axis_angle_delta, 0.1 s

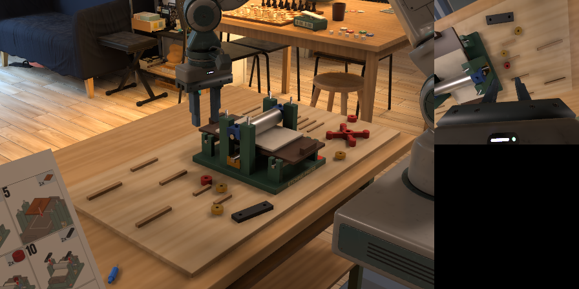R 526 152 171, 0 0 -100, 26 97 -1, 36. Base. Camera -226 935 615, 61 -67 -42, -74 -67 -2

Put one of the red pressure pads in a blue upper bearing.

position: 0.0 0.1 -4.9; rotation: 0.70 -0.42 -0.58 0.2
